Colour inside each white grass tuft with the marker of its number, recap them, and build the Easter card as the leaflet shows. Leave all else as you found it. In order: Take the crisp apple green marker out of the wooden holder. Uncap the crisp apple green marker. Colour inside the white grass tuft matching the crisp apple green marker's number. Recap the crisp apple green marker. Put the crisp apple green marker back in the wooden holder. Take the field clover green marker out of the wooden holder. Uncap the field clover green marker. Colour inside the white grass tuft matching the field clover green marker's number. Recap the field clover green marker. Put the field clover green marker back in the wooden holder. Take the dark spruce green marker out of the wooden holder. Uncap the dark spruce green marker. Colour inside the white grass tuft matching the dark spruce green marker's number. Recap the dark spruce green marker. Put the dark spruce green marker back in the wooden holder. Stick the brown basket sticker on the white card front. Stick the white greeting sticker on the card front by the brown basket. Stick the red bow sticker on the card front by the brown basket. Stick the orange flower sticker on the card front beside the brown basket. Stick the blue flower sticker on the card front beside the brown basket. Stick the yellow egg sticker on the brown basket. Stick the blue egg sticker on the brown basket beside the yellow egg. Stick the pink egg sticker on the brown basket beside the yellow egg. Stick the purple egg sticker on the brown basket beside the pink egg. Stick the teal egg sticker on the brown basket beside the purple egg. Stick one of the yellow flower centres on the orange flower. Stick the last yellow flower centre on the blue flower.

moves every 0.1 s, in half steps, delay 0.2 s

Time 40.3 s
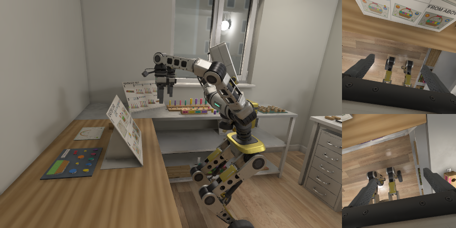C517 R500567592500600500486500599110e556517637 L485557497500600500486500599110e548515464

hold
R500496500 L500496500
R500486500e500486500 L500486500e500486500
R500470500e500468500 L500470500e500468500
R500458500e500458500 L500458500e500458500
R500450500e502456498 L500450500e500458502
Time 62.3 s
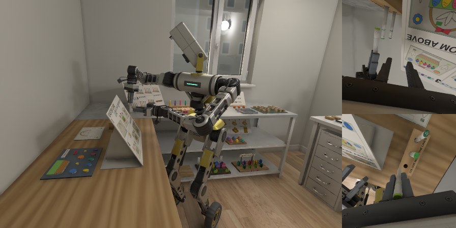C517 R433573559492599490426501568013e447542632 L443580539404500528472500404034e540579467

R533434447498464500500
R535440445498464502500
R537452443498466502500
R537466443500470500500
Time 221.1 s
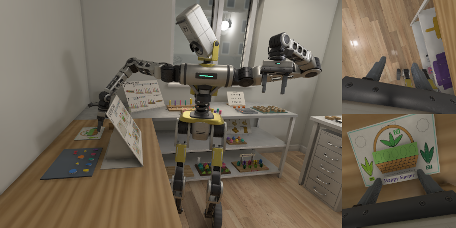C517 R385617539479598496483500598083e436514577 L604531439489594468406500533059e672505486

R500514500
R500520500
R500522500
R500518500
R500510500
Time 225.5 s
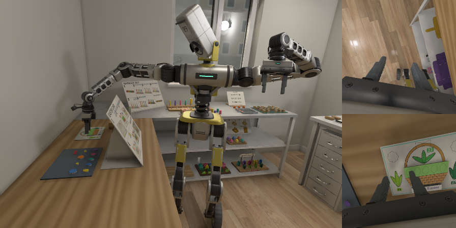C517 R371616515494600496478503597047e423523551 L604531439489594468406500533059e672505486

R500500403501496513500
R508498404499496519500
R515498405497496525500
R524496404493498527500
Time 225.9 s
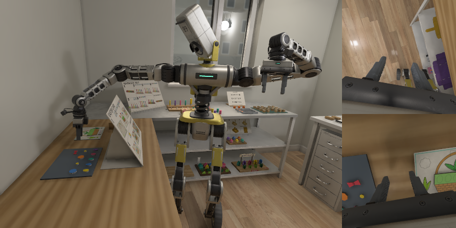C517 R370616494488599497474500597047e421526538 L604531439489594468406500533059e672505486

R528498408491498529500
R527502422490496526500e498498473
R521506442491498522500e500498472
R512508464494500515500
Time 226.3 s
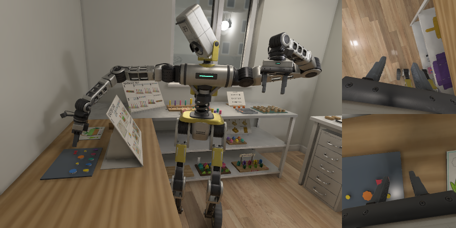C517 R375616474469595492472499596047e421526532 L604531439489594468406500533059e672505486

R507510483
R501506496
hold
hold
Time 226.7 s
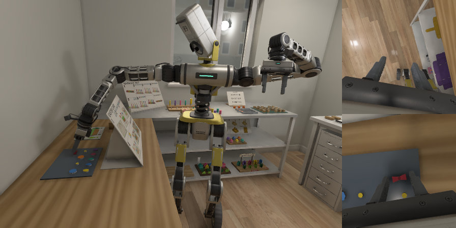C517 R378617467461591488471500596047e421527529 L604531439489594468406500533059e672505486

R499506502
R500512500
R500516500500498500500
R500516500
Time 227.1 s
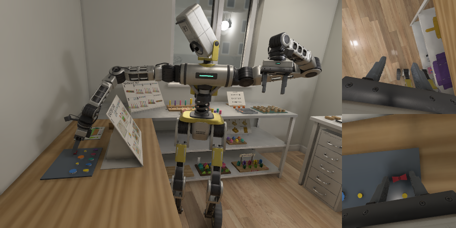C517 R378619467461591488471500596047e421527528 L604531439489594468406500533059e672505486

R500512500
R500508500
hold
hold
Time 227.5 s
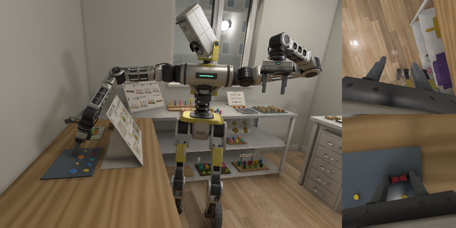C517 R377621467461591488470500595047e421528527 L604531439489594468406500533059e672505486

R501500498500500500484
hold
hold
hold
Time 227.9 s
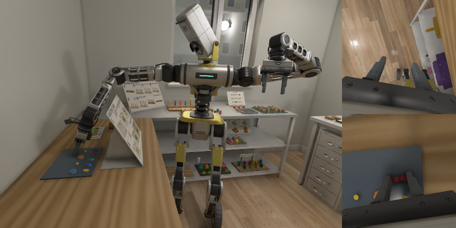C517 R378622467461591488470500595035e421528526 L604531439489594468406500533059e672505486

R500500500500500500495
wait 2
R499492502
R497482503
R487476512501500496500
R474478526504502491500
R456486545507502483500
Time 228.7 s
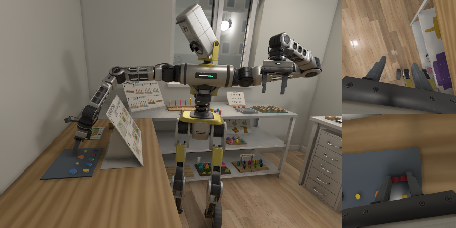C517 R376618468462592488470500595035e421527529 L604531439489594468406500533059e672505486

R444494559508502480500
R439498570507504481500
R443500576504504484500
R450500581502504490500
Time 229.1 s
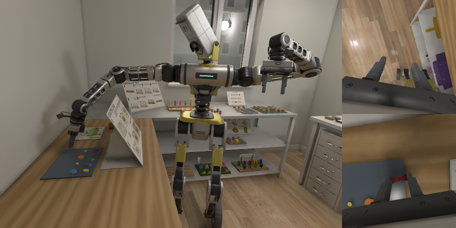C517 R365616480474596494472499596035e421527530 L604531439489594468406500533059e672505486

R456502588500504494500
R465500592498504499500
R471500594497504503500
R476498596495504507500
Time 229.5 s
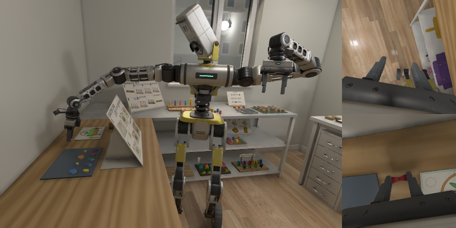C517 R356616499479598495475500597035e421527535 L604531439489594468406500533059e672505486

R483496597496504511500
R494494597497506514500e510472577
R501492593497506518500e517472582
R505496578497506518500e518476568
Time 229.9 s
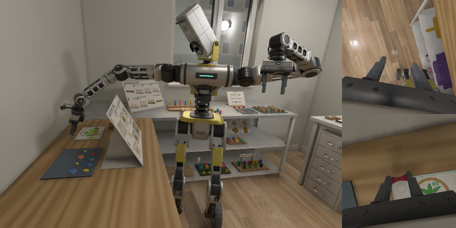C517 R352616520471596493479501598035e423523548 L604531439489594468406500533059e672505486

R508502559498504514500
R507508535500502511500
R506508517500502506500
R502506505
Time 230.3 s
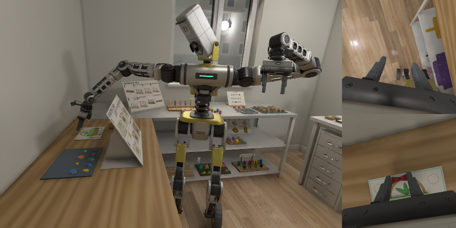C517 R354616533460591492482500598035e426518559 L604531439489594468406500533059e672505486

hold
hold
hold
R500506500
R500514500
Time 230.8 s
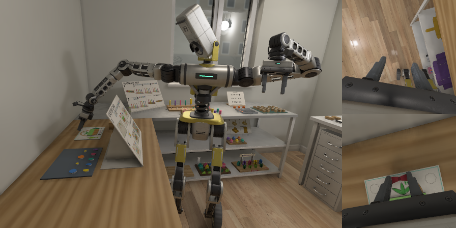C517 R354616534459591492482500598035e426518559 L604531439489594468406500533059e672505486

R500520500
R501522498
R498518499
R498512499
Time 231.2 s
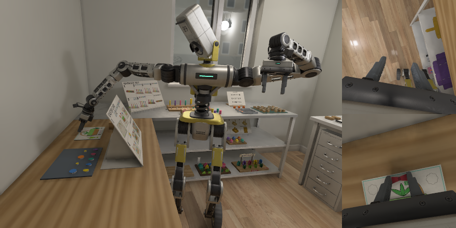C517 R354620534460591492482500598035e425520556 L604531439489594468406500533059e672505486

R500506500
R502502501500500500510
R502500501500500500508
hold
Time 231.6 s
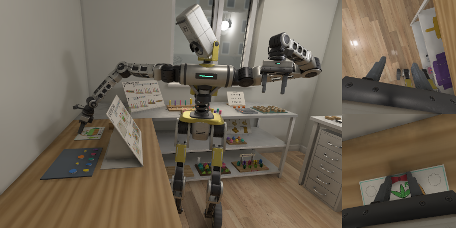C517 R354622534459591492482500598043e424521555 L604531439489594468406500533059e672505486

hold
R497498501
R494484500
R492472499
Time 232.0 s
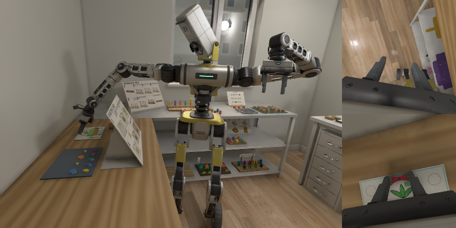C517 R354622534459591492482500598043e424521555 L604531439489594468406500533059e672505486

R494478500
R498492499
hold
hold
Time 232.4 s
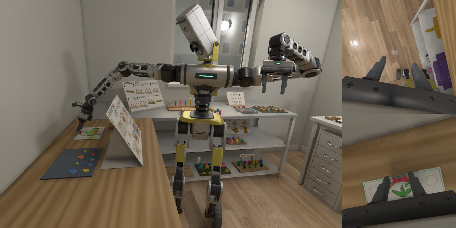C517 R353618534459591492482500598043e425519557 L604531439489594468406500533059e672505486

R500500500500500500471
hold
hold
hold
R500502500
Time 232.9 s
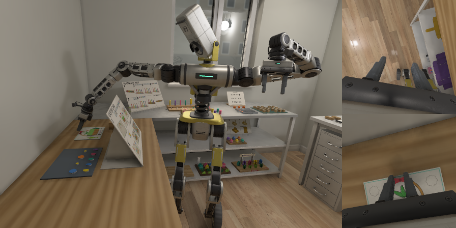C517 R353618534459591492482500598014e425519557 L604531439489594468406500533059e672505486

R500510500
R500518500
R500520500
R500514500
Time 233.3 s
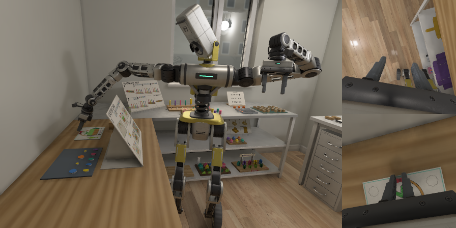C517 R353620534460591492482500598014e425521556 L604531439489594468406500533059e672505486

R500508500
hold
hold
R500500500
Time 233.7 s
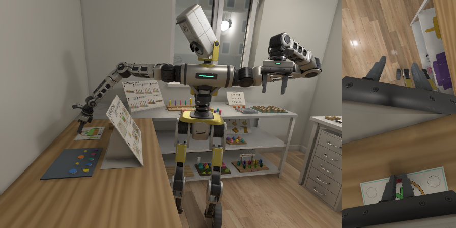C517 R353621534459591492482501598014e424521555 L605531439488594468406500533059e672505486

R501490498
R501484498
R500480496500504500500
R497478486497510497500
R495480470493516495514
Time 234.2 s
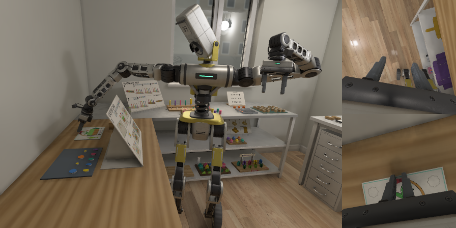C517 R353619533460591493483500598014e425520556 L604531439489594468406500533059e672505486

R492488456490524494500
R492496445489530491527
R493498441489534491500
R495500442489534491500
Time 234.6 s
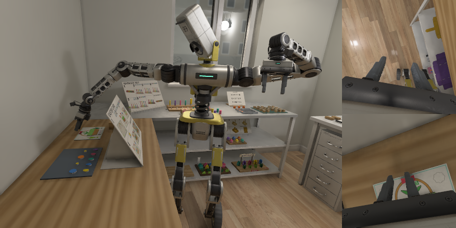C517 R351616526462592493497506600040e424521552 L604531439489594468406500533059e672505486

R499500444489534491500
R501500444487534490500
R503500445487534490500
R505500446489534489500
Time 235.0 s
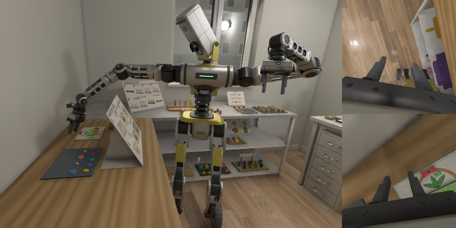C517 R351615513467594494523514596041e422524544 L604531439489594468406500533059e672505486

R507500445489534489500
R511500446489534491500
R514500450489534491500
R515500452487534490500
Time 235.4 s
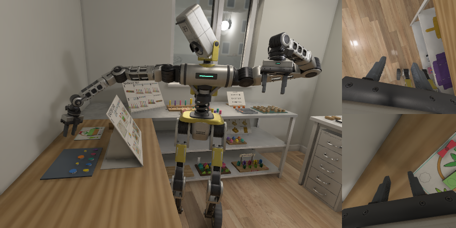C517 R352616502473596493549519585041e421528536 L604531439489594468406500533059e672505486

R518502451487534490500
R519500452489534489500
R521500452489534489500
R523500453489534491500e500500478
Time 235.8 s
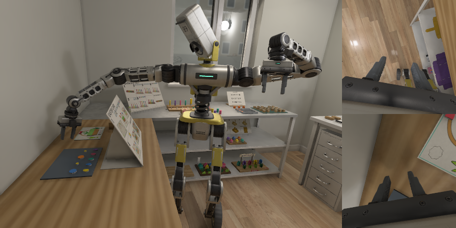C517 R356616491478597491570522568041e421530531 L604531439489594468406500533059e672505486

R527500455489534491500e500494483
R529498455487534490500
R532500457487534488500
R534500458487534488500
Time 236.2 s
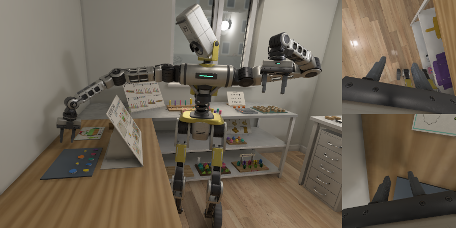C517 R361616481483598488587521545041e421529527 L604531439489594468406500533059e672505486

R536500458489534491500
R537500461489534491500
R541500463487534488500
R543500463487534488500
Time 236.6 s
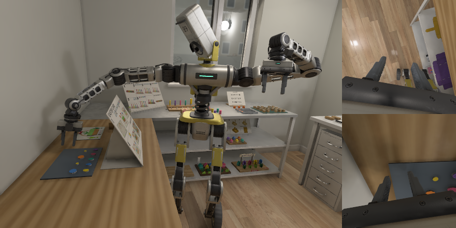C517 R368615472486597483596518520041e421529526 L604531439489594468406500533059e672505486

R545498462489534491500
R547498463489534491500
R548500466487534488500
R549500468487534488500
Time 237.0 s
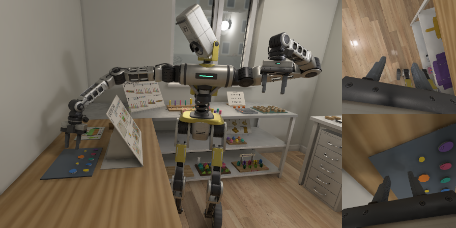C517 R378615463488597477599511494041e421527528 L604531439489594468406500533059e672505486

R544504472490530492500
R537510478492524493500
R523512486495514496500
R511512494497506497500
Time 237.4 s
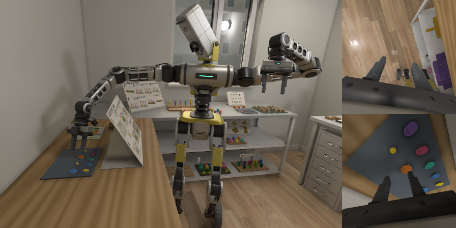C517 R388616457489595472595503470041e421527528 L604531439489594468406500533059e672505486

hold
R500502500500500500500
hold
hold
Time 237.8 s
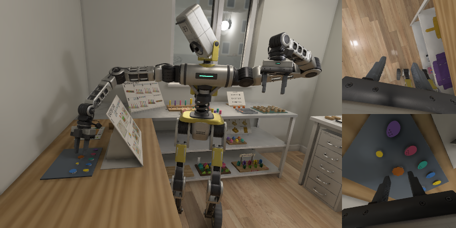C517 R390618455489595470594500466041e421528528 L604531439489594468406500533059e672505486

R500504500500502500500
R500510500
R500516500500502500500
R500518500500502500500
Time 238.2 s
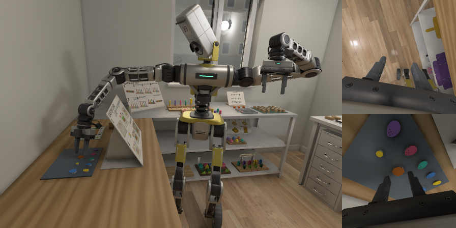C517 R390618455489595471594500465041e421528527 L604531439489594468406500533059e672505486

R500514500
R500508500
hold
hold
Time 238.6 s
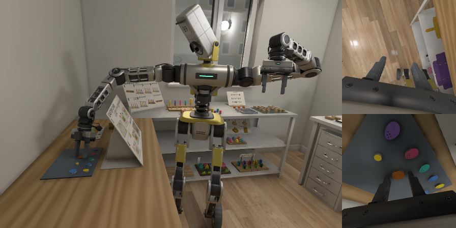C517 R390622455488595471593500464041e422529526 L604531439489594468406500533059e672505486

R500500500500500500484
hold
hold
hold
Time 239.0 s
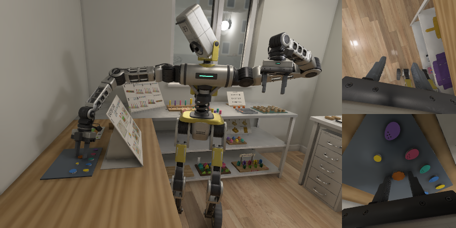C517 R390622455488595471593500464029e422529525 L604531439489594468406500533059e672505486

R500500500500500500496
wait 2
R500492500
R495482502
R482472508
R468468515
R446470526
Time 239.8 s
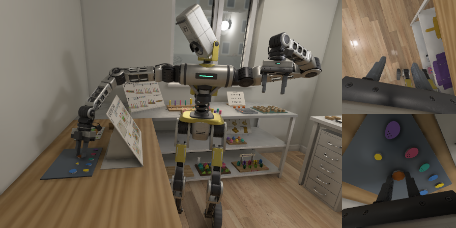C517 R389619456488595471593500464029e421528527 L604531439489594468406500533059e672505486

R429476538
R422484550
R423488557
R430494567499498502500
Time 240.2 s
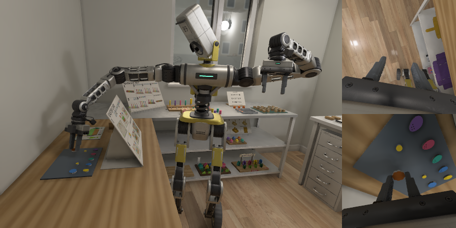C517 R377613462489595471593500464029e421528530 L604531439489594468406500533059e672505486

R439498572
R450502581
R464506589
R479508595
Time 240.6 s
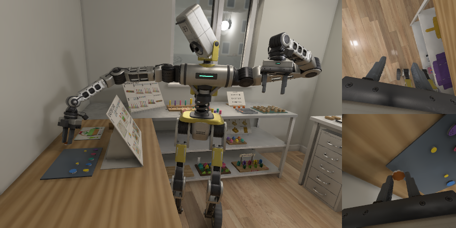C517 R362612477488595470594500465029e421528533 L604531439489594468406500533059e672505486

R492506596501498498500
R504506597
R514506594
R517508580
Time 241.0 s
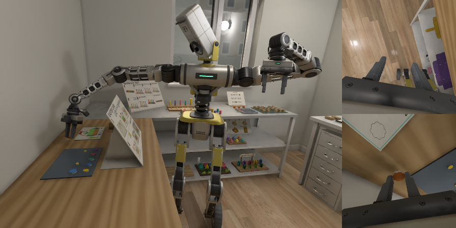C517 R359613498489595470594500466028e422525542 L604531439489594468406500533059e672505486

R516512562e508488538 Le502500501
R511514537
R505512515
R501508507502500501500
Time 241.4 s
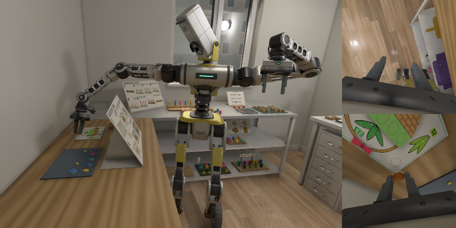C517 R362616514489595470594500466028e423522551 L604531439489594468406500533059e672505486

R499502502
hold
hold
R501506498500492500500
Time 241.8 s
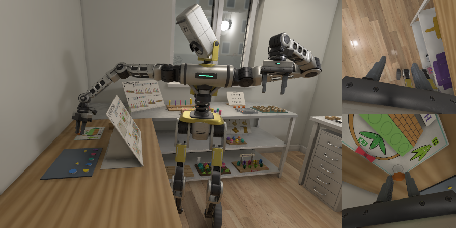C517 R362617515489595471594500466028e423522551 L604531439489594468406500533059e672505486

R501514498500486500500
R499520497500480500500
R499522497500478500500
R499518497500482500500
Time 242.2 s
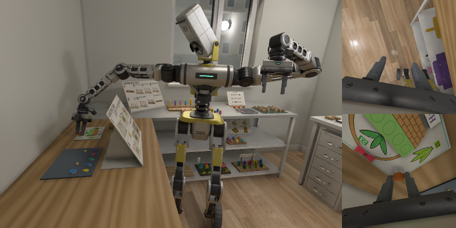C517 R362619515492595470597500475028e422524547 L604531439489594468406500533059e672505486

R500512500
R500506500500498500500
R500502500500500500510
R500500500500500500509
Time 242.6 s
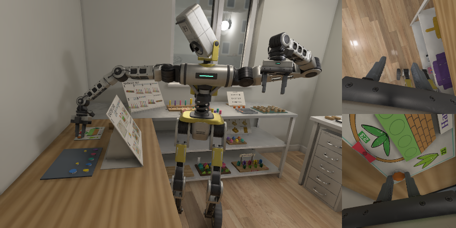C517 R362622514494595469598500483028e422526543 L604531439489594468406500533059e672505486

hold
hold
R501498498
R500486494
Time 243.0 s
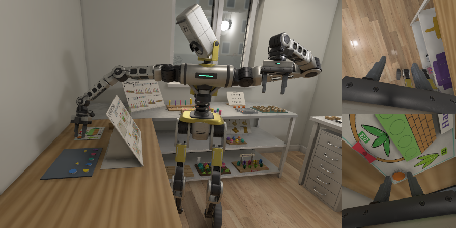C517 R362622514494595469598500483037e422526543 L604531439489594468406500533059e672505486

R497472490
R499476493
hold
hold
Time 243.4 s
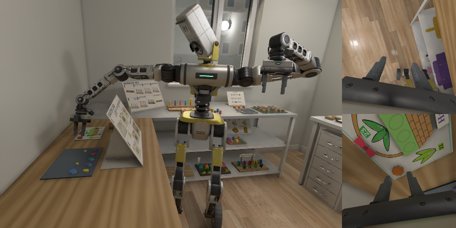C517 R362618513494595469598500483037e422525546 L604531439489594468406500533059e672505486

hold
R500500500500500500472
hold
hold
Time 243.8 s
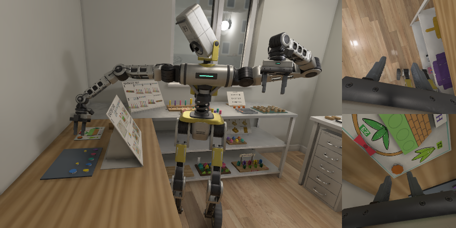C517 R362618513494595469598500483019e422524546 L604531439489594468406500533059e672505486

hold
R500506500
R500516500
R500520500
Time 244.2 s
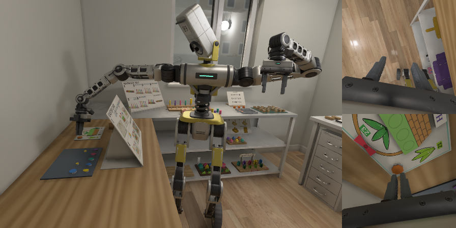C517 R362618513494595469598500483008e422525545 L604531439489594468406500533059e672505486

R500516500
R500510500
R499506502
hold
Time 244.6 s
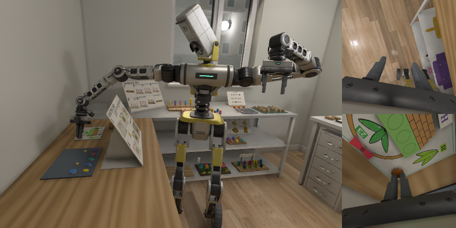C517 R362621513494595469598500483008e422526542 L604531439489594468406500533059e672505486

hold
R500498500
R499490502
R500482500
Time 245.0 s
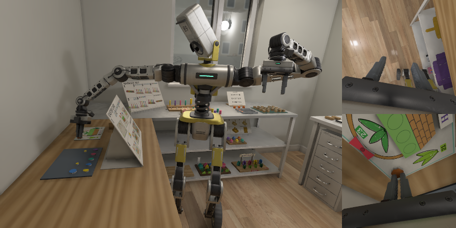C517 R362621513494595469598500483008e422526543 L604531439489594468406500533059e672505486

R500476500
R500470500
R500462500
R500466500
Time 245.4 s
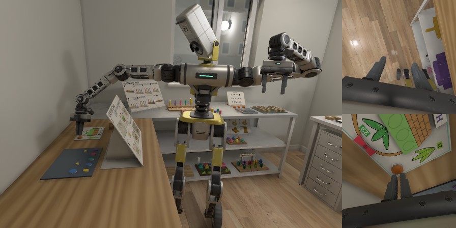C517 R362616513494595469598500483008e422524547 L604531439489594468406500533059e672505486

R500476500
R500488500
hold
hold
